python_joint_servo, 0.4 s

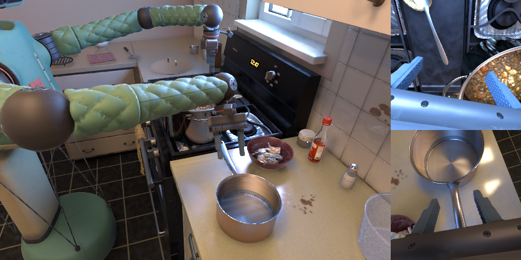R joints 109 45 -114 91 -106 99 124, 879 -414 135, 9 -57 -82, -99 -16 0, 60. L joints 101 31 -88 86 98 -98 56, 867 100 233, 0 0 -100, 0 -100 0, 110. Torso joints 646. Camera 732 -1010 635, 5 83 -56, 100 -6 0
right.servo_j([1.902, 0.785, -1.993, 1.596, -1.851, 1.725, 2.166])
right.gripper.move(0.060)
left.servo_j([1.758, 0.539, -1.532, 1.497, 1.714, -1.712, 0.973])
left.gripper.move(0.110)
torso.move(0.646)

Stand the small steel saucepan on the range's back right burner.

right.servo_j([1.871, 0.791, -2.000, 1.583, -1.874, 1.695, 2.164])
right.gripper.move(0.047)
